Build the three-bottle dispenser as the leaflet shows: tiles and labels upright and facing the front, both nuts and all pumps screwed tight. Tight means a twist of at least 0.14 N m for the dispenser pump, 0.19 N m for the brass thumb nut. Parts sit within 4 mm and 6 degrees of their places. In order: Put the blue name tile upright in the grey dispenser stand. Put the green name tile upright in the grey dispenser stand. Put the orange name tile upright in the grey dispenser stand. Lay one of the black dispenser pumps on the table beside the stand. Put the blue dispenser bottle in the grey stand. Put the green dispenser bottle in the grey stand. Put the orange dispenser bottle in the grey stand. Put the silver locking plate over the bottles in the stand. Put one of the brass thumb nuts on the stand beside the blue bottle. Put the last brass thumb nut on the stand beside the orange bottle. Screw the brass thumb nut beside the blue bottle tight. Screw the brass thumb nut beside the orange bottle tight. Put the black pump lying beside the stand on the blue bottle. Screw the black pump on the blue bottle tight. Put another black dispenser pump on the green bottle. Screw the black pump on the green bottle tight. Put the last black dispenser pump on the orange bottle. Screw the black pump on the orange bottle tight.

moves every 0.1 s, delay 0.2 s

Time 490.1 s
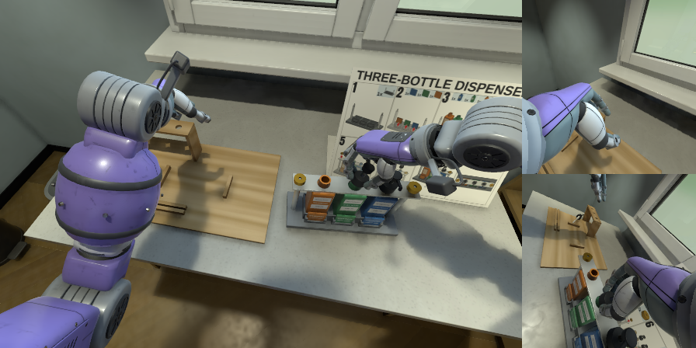C554 R555600322499600501435498576023t514526624i523562625m506567625r490542556e625531257 L471582351546578542567500426027t515482624i515424626m507456574r490460566e442597262 E503554

Rt501510498i500497499m500494498r500501500
Rt500503500i500499500m500498500r500501500
Rt500499500i500501500m500501500r500499500
Rt500499500i500502500m500501500r500499500
Rt500498500i500502500m500502500
Rt500498500i500503500m500502500
Rt500495500i500507500m500505500r500500502
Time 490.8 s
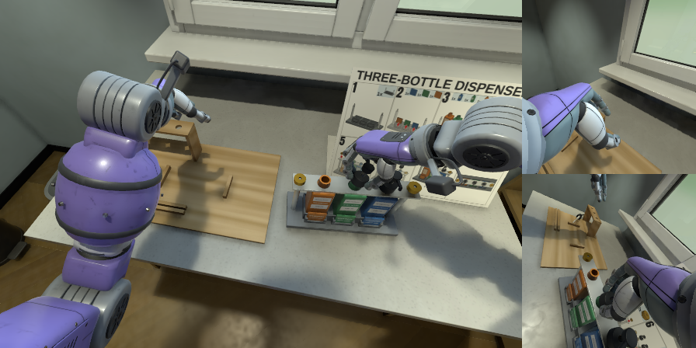C554 R555600322499600501435499576027t514524624i524564625m506568626r490542556e625531257 L471581351546578542567500426027t515482624i515424626m507456574r490460566e442597262 E503554

Rt501496500i500508501r500499505
Rt501498500r500498506
Rt501500500i500503500r500498506
Rr500500505
